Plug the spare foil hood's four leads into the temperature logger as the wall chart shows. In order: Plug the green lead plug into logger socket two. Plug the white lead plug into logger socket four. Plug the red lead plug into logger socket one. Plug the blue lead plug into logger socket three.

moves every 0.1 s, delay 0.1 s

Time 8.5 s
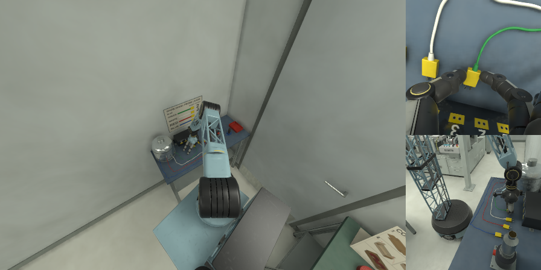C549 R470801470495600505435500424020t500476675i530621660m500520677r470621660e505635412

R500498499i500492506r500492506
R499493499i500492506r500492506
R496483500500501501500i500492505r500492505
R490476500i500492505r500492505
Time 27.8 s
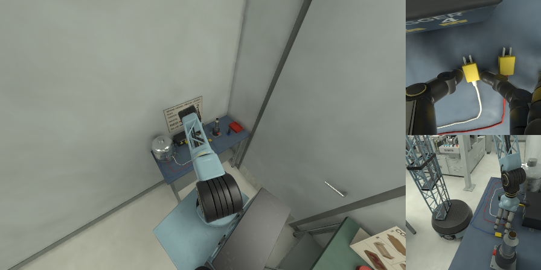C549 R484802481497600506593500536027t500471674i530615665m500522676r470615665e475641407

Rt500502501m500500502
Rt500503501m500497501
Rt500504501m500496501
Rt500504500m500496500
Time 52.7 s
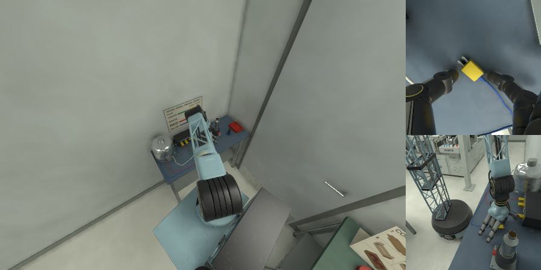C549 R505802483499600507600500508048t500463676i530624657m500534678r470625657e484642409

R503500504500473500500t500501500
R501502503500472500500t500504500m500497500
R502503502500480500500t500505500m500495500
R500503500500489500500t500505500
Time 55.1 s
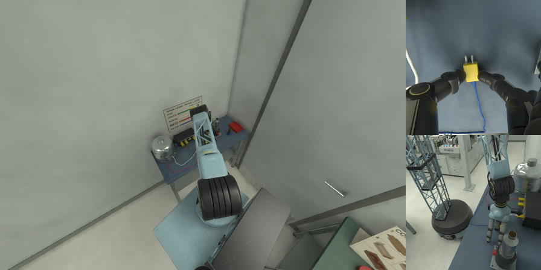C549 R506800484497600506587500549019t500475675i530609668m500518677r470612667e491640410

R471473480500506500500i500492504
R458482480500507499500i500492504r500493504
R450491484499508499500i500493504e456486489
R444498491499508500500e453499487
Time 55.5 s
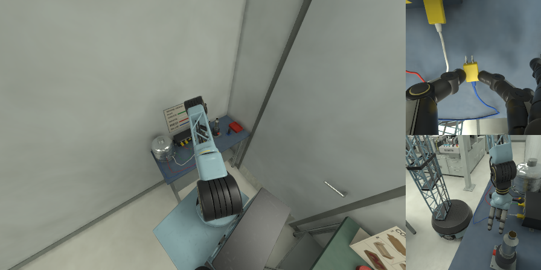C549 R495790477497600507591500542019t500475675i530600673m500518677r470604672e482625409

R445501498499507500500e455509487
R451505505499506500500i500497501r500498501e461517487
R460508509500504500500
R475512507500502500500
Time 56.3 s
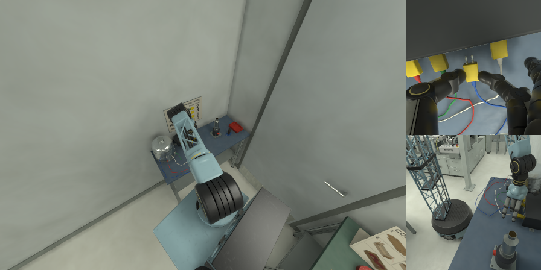C549 R467794478498600506595500531019t500475675i530594676m500518677r470599675e460634402

hold
hold
hold
hold
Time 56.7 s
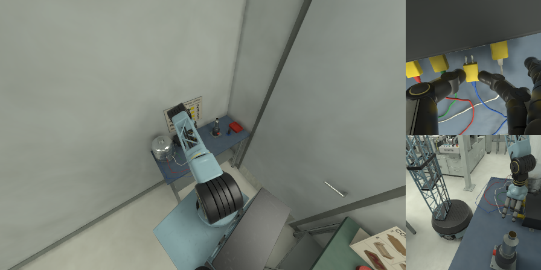C549 R467794479498600507595500531019t500475675i530594676m500518677r470599675e461634402

hold
hold
hold
hold
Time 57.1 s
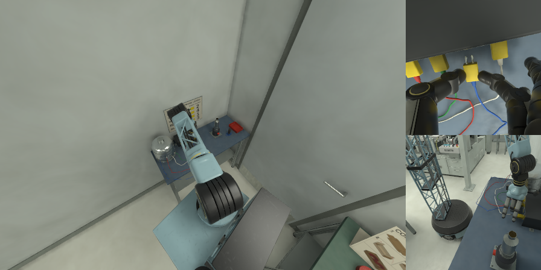C549 R467794479498600507595500531019t500475675i530594676m500518677r470599675e461634402

hold
hold
R499500503500498500500
R497500507500496500500
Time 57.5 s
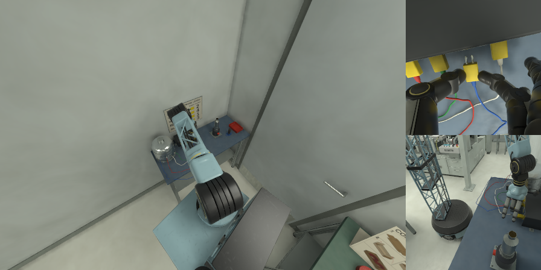C549 R467794479498600507595500531019t500475675i530594676m500518677r470599675e461634402

R496500510500495500500
R495500510500496501500
R495500509
R495500509500499500500
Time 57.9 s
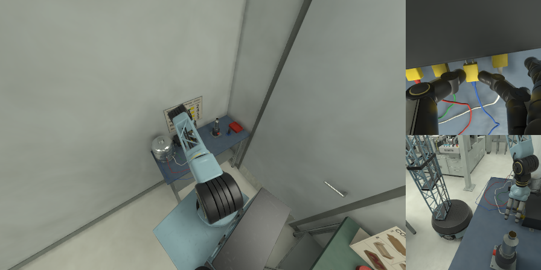C549 R466794482497600506593500536019t500475675i530594676m500518677r470599675e462637403

R494500509
R493499511
R493499511
R494500510
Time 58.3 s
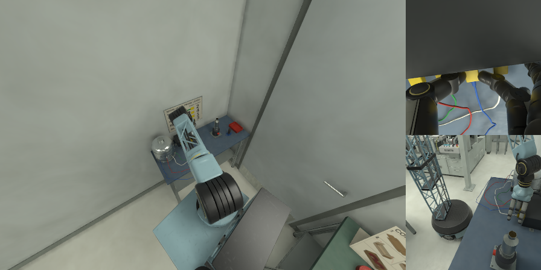C549 R464794485497600506593501538019t500475675i530594676m500518677r470599675e462640403

hold
hold
R500500502
R502500499
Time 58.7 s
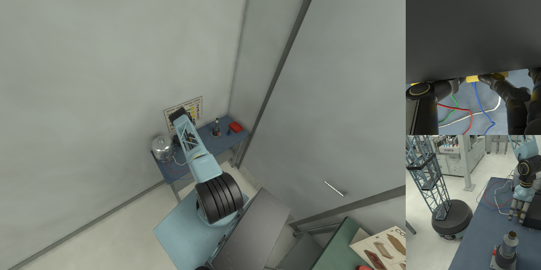C549 R463794486497600506593501537019t500475675i530594676m500518677r470599675e462641403

R502500499
hold
hold
R501500499t500511496m500483493
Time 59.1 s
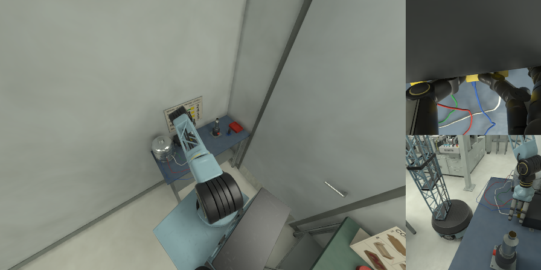C549 R463794486497600506593501537019t500475675i530594676m500518677r470599675e462640403

Rt500501500m500499500
Rt500499500m500501500
hold
Rt500500499
Rt500500499m500501500
Rt500498500m500502500
Rt500498500m500503500
hold
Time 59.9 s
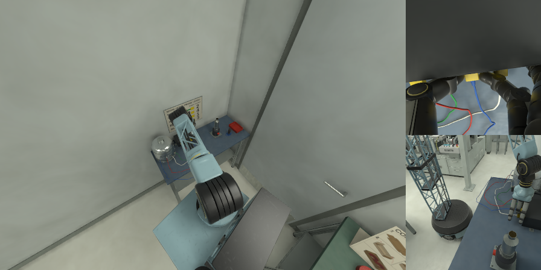C549 R463794485497600506593500537024t500472675i530594676m500520677r470599675e462640402

Rm500503500
Rt500501500
Rt500502500
Rt500503500
Rt500502500
Rm500503501
Rm500504501
Rt500499500m500505501
hold
Rm500505501
hold
Rm500505501
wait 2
R502495498m500505501
R505488495i500502499m500506502r500502499
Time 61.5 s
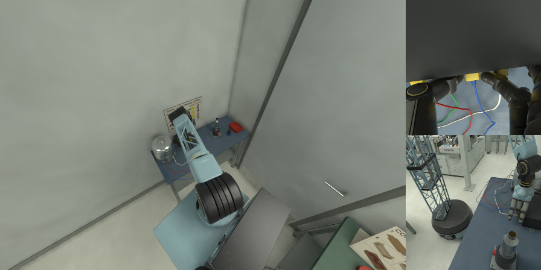C549 R463794485497600506593500537028t500472675i530594676m500523677r470599675e461640402

R509477487t500495500i500514493m500512501r500513492
R514469479t500491500i500520489m500510500r500519487
R518462472t500488501m500510500r500520486
R520462469t500487500i500515489m500509500r500515489
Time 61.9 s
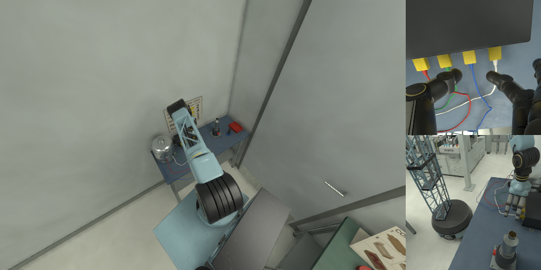C549 R467784479497600507593500537044t500467675i530609669m500534678r470612667e461627403

R517469474t500487500i500512491m500510500
R511479482i500510492r500505496
R505490491
hold
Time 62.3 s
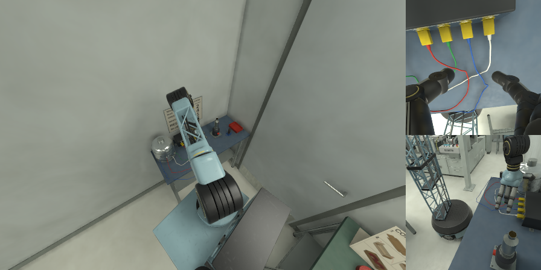C549 R473774471497600507593500537065t500455676i530622659m500543678r470623658e464608402

hold
hold
hold
hold
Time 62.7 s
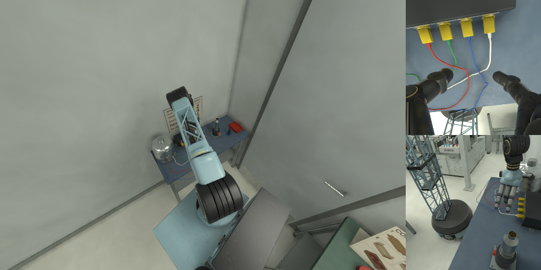C549 R474773470497600506593500537069t500452676i530624657m500545678r470624657e464607402

hold
hold
hold
hold
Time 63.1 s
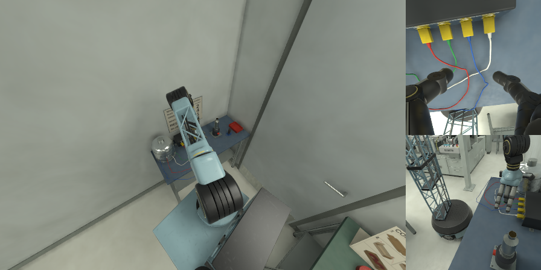C549 R474773470497600506593500537069t500452676i530624657m500545678r470624657e464607402

hold
hold
hold
hold
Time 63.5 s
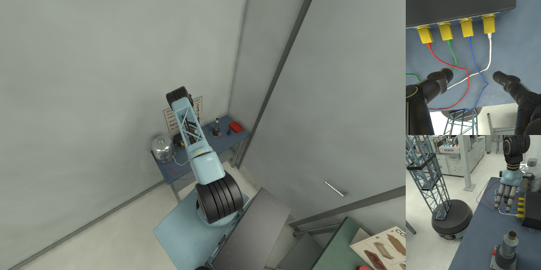C549 R474773470497600506593500537069t500452676i530624657m500545678r470624657e464607402

done
